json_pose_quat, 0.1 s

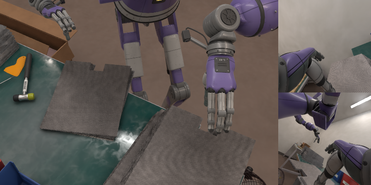R 30 -346 119, 77 28 -57, 53 20 82, 96, tips 15 -12 123, 21 106 124, 3 106 126, -12 106 122. L 615 -59 289, 40 -14 -91, -86 29 -42, 96, tips 15 12 123, 21 -106 124, 4 -106 125, -13 -107 122. Camera 995 -333 924, -60 16 -78, 26 97 -1
{"right": {"position": [0.030, -0.346, 0.119], "rotation": [0.268, 0.506, 0.726, 0.380], "gripper": 0.096, "thumb": [0.015, -0.012, 0.123], "index": [0.021, 0.106, 0.124], "middle": [0.003, 0.106, 0.126], "ring": [-0.012, 0.106, 0.122]}, "left": {"position": [0.615, -0.059, 0.289], "rotation": [0.125, -0.567, 0.795, -0.177], "gripper": 0.096, "thumb": [0.015, 0.012, 0.123], "index": [0.021, -0.106, 0.124], "middle": [0.004, -0.106, 0.125], "ring": [-0.013, -0.107, 0.122]}}

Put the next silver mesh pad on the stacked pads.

{"right": {"position": [0.027, -0.346, 0.133], "rotation": [0.280, 0.500, 0.718, 0.395], "index": [0.021, 0.105, 0.124], "middle": [0.004, 0.106, 0.126], "ring": [-0.012, 0.107, 0.122]}, "left": {"thumb": [0.015, 0.013, 0.123]}}
